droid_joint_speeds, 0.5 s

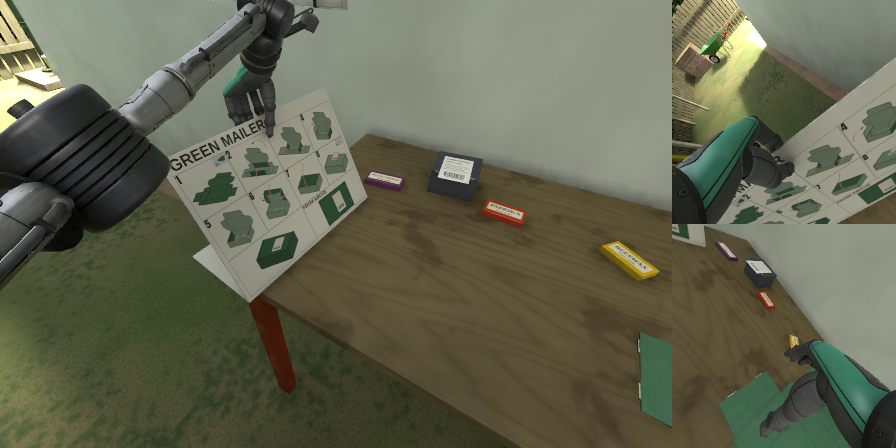R joints 38 125 -49 124 101 -27 12, 390 -453 966, 0 0 -100, 100 0 0, 96, tips 15 -12 123, 21 106 124, 4 106 125, -13 107 122, -28 104 102. L joints 96 11 -61 32 36 -95 69, 708 242 1026, -8 -12 -99, -54 -83 14, 1, tips 14 -35 124, 22 -52 126, 5 -50 123, -13 -50 122, -27 -53 109. Torso joints 242. Base. Head 8 35. Camera 143 12 1300, 73 11 -67, 14 -99 -2

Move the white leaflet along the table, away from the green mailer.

[0.00, 0.00, 0.00, 0.00, 0.00, 0.00, 0.00, 0.00, 0.000, 0.000, 0.000, 0.000, 0.000, 0.000, 0.000, 0.000, 0.000, 0.000, 0.000, 0.000, 0.000, 0.000, 0.000, 0.00, 0.00, 0.00, 0.01, 0.00, 0.00, 0.00, 0.73, 0.001, 0.027, 0.000, 0.000, -0.044, -0.003, 0.000, -0.030, 0.003, 0.000, -0.033, 0.000, 0.000, -0.029, 0.000, 0.000, 0.000, 0.000, 0.000, 0.00, 0.00]
